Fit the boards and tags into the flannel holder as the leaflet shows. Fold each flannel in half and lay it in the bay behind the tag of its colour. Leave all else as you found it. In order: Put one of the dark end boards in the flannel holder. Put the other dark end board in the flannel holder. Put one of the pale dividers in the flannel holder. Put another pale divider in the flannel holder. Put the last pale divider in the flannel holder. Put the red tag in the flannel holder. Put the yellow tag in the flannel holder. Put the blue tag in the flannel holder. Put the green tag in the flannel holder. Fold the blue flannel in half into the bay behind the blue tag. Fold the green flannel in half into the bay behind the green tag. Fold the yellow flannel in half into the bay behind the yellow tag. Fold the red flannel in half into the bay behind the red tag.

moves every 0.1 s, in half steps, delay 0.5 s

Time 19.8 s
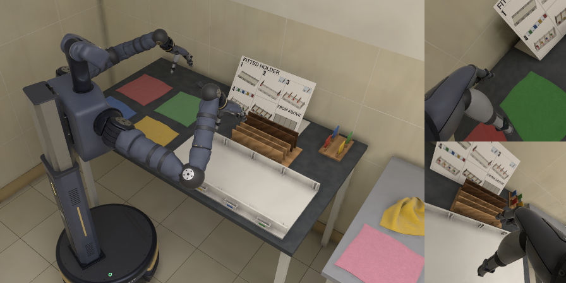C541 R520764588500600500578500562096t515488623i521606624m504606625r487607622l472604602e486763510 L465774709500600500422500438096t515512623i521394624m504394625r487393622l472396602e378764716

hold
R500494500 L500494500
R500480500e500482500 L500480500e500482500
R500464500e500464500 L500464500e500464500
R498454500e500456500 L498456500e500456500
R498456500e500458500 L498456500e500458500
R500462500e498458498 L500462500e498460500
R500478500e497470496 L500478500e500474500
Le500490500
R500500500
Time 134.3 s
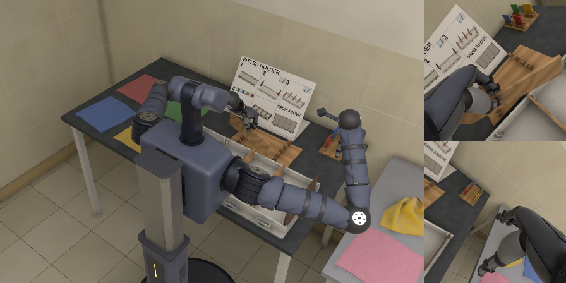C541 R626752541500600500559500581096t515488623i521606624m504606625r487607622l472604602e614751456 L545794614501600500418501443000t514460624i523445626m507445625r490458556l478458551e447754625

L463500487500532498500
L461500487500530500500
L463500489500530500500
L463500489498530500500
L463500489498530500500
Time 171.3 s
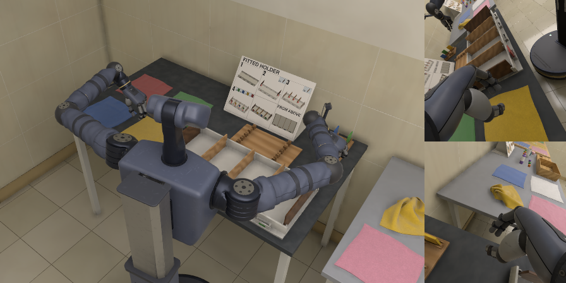C541 R638793582523593530581500441023t515528624i524566626m506566626r490540566l479539560e602742503 L421786627500600500412500547026t515473624i523432625m506433625r490460566l479461559e367744572

B522500500
B509500500
hold
hold
hold
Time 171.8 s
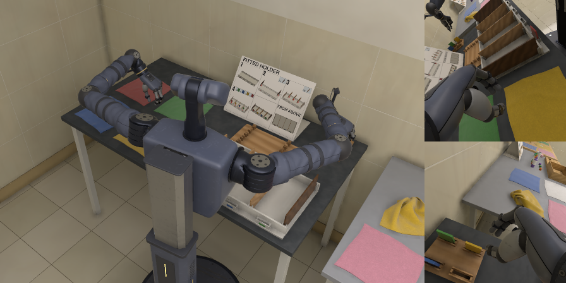C541 R652794610522593530581500441023t515528624i524566626m506566626r490540566l479539560e616742530 L435786655500600500412500547026t515473624i523432625m506433625r490460566l479461559e381744599

hold
hold
hold
hold
hold
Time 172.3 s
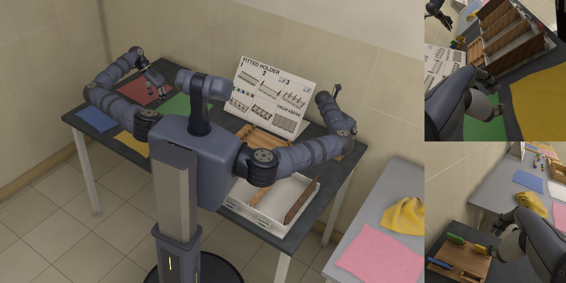C541 R654793614523593530580500441023t515528624i524566626m506566626r490540566l479539560e619742535 L437785659500600500412500547026t515473624i523432625m506433625r490460566l479461559e383744604

hold
R502510502
R504520502
R504528502
R504532502
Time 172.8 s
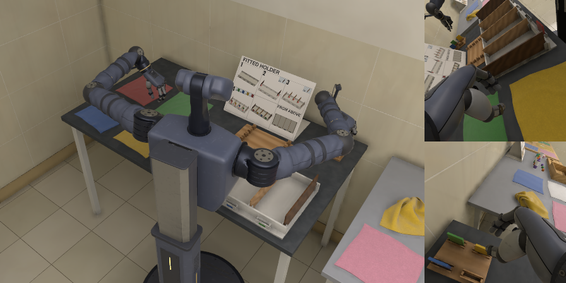C541 R654793614523593530581500441023t515528624i524566626m506566626r490540566l479539560e619742535 L438786659500600500412500547026t515473624i523432625m506433625r490460566l479461559e383744604

R505534505
R505532505
R504528502
R504520502
R502510500
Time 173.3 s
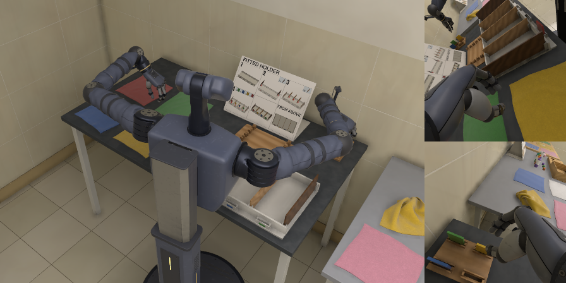C541 R655797615523593530581500441023t515528624i524566626m506566626r490540566l479539560e618744536 L438786659500600500412500547026t515473624i523432625m506433625r490460566l479461559e383744604

hold
hold
R500510500
R500520500
R500524500
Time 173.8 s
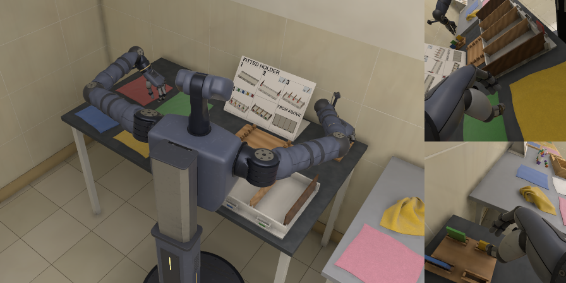C541 R656805616523593530581500441023t515528624i524566626m506566626r490540566l479539560e617748537 L438786659500600500412500547026t515473624i523432625m506433625r490460566l479461559e383744604

R502524500
R502524500
R500524500
R500522500
R500520500
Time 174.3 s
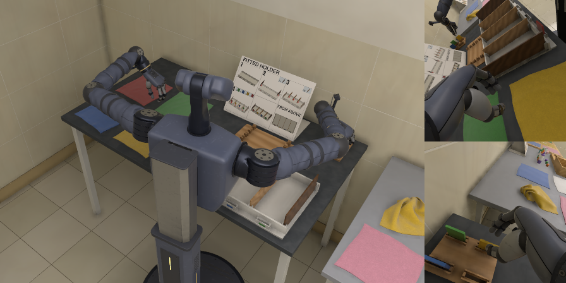C541 R656808616523593530581500441023t515528624i524566626m506566626r490540566l479539560e617750538 L438786659500600500412500547026t515473624i523432625m506433625r490460566l479461559e383744604

R500512500
hold
hold
R500500500t500504500i500495499m500495499
Rt500505500i500494499m500494499
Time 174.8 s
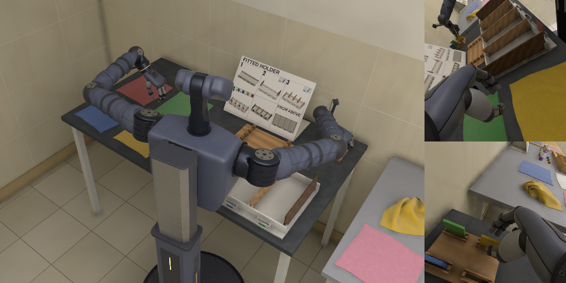C541 R657814616523593530580500441023t515528624i524566626m506566626r490540566l479539560e616752539 L438786659500600500412500547026t515473624i523432625m506433625r490460566l479461559e383744604

Ri500494500m500495500
Rt500504500i500496500m500496500
Rt500504500i500496500m500496500
Rt500504500i500495500m500495500
Rt500504500i500496500m500495500
Rt500504500i500495500m500495500
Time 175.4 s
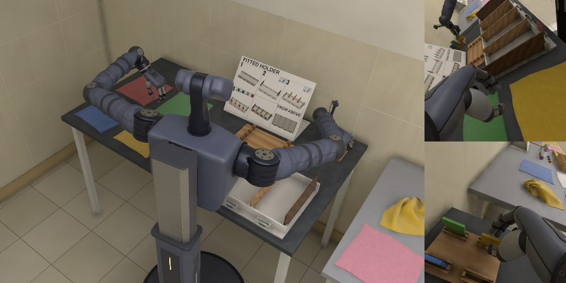C541 R657816616523593530581500441015t515531624i524561625m506561625r490540566l479539560e615753539 L438786659500600500412500547026t515473624i523432625m506433625r490460566l479461559e383744604

Rt500501500i500497500m500499500
Rt500509497i499496498m500497498r500501499l500500499
Rt501517494i498493497m499494496r500500497l500500497
Rt502522491i498491496m499491495l501500497
Rr500500497
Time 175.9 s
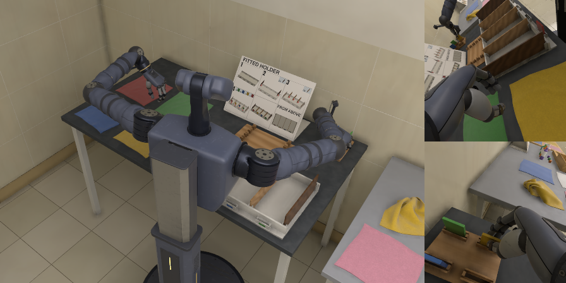C541 R657816616523593530581500441004t515536625i524555626m506555626r490540566l479539560e615753539 L438786659500600500412500547026t515473624i523432625m506433625r490460566l479461559e383744604

Ri497489496m500490495r500500497l501501497
hold
Rr500500497l500500498
Rr500501497l500500498
hold
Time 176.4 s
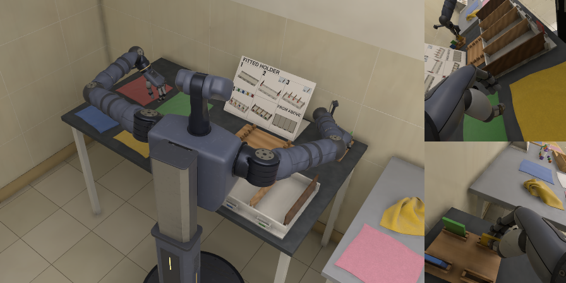C541 R657816616523593530581500441001t515538624i524554625m506554625r490540563l479539557e615753539 L438786659500600500412500547026t515473624i523432625m506433625r490460566l479461559e383744604

hold
R500492500t503520492m498490495r500501498l500501498
R500482500
R500478500
R500478500r499501499l500501499
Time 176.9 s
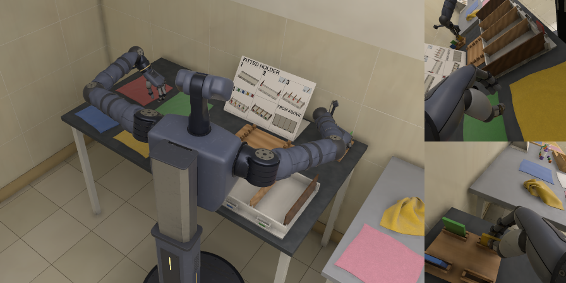C541 R657816616523593530580500441001t515538624i523553626m507554625r490540559l479540553e615753539 L438786659500600500412500547026t515473624i523432625m506433625r490460566l479461559e383744604

R500478500
R498476498
R499468496
R497458494
R495448493
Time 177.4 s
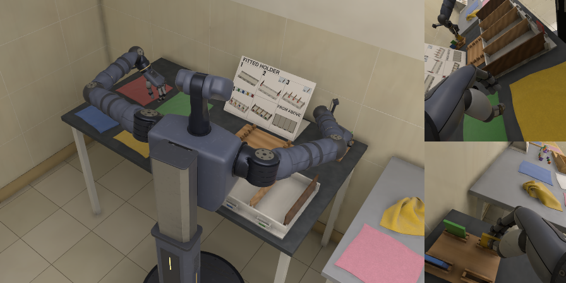C541 R657813616523593530580500441001t515538624i523554626m506554625r490541556l478541551e616751538 L438786659500600500412500547026t515473624i523432625m506433625r490460566l479461559e383744604

R495446493
R497456494
R497472496
R498486498
hold
